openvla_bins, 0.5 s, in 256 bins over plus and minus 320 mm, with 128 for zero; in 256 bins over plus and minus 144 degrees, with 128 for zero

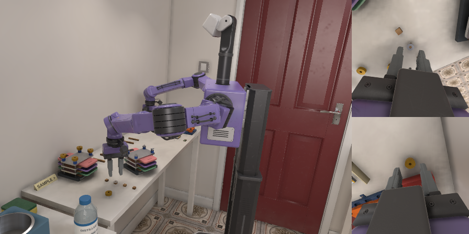R -181 38 1737, -7 96 27, -80 -21 56, 40. L -248 226 1045, -6 96 27, 91 -6 40, 30. Base. Camera 566, 6 -96 -27

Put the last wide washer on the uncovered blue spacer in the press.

128 128 128 128 128 128 107 128 134 130 128 128 128 82 128 128 128
